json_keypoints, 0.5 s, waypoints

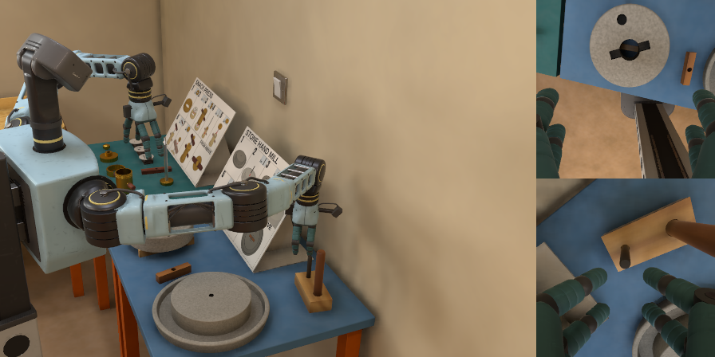R 598 -245 133, 0 0 -100, -72 -69 0, 30, tips 19 -23 131, 19 23 131, -19 23 131, -19 -23 131. L 368 184 319, 0 0 -100, 0 -100 0, 112, tips 19 66 131, 19 -66 131, -19 -66 131, -19 66 131. Base. Camera -348 -1256 1015, 56 70 -45, 79 -61 3
{"right": {"points": [598.3, -245.5, 252.7, 615.9, -228.1, 132.6, 579.8, -262.7, 132.7], "thumb": [18.6, -23.4, 130.6], "index": [18.6, 22.9, 130.8], "middle": [-18.6, 23.2, 130.8], "ring": [-18.6, -23.2, 130.8]}, "left": {"points": [368.3, 184.1, 439.5, 368.1, 118.1, 319.5, 368.0, 249.8, 319.4], "thumb": [18.6, 66.1, 131.0], "index": [18.6, -66.1, 131.1], "middle": [-18.6, -66.1, 131.1], "ring": [-18.6, 66.1, 131.0]}, "base": [0.0, 0.0, 0.000]}

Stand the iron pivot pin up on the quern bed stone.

{"right": {"points": [597.9, -245.0, 212.3, 610.9, -232.4, 92.3, 585.0, -257.3, 92.3], "thumb": [18.6, -15.7, 130.6], "index": [18.6, 15.5, 130.7], "middle": [-18.6, 15.8, 130.7], "ring": [-18.6, -15.9, 130.8]}, "left": {"points": [368.0, 184.2, 439.4, 367.9, 118.3, 319.5, 367.8, 250.0, 319.4]}, "base": [0.1, 0.0, 0.000]}
